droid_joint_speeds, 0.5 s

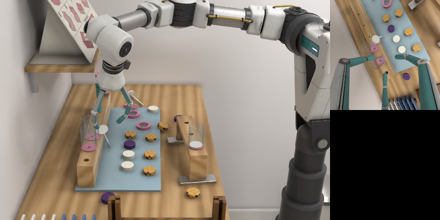R joints 99 14 -96 61 -100 98 111, 669 -82 207, 13 -31 -94, -38 86 -34, 69, tips 0 -41 200, 36 21 200, -35 21 200. Torso joints 412. Base. Camera 685 1235 868, -14 -89 -43, -99 15 1

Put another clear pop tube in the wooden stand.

[-0.06, -0.12, -0.01, -0.44, -0.05, -0.10, -0.30, 0.60, 0.000, 0.000, 0.000, 0.000, 0.000, 0.000, 0.000, 0.000, 0.000, 0.000, 0.000, 0.000, 0.000]
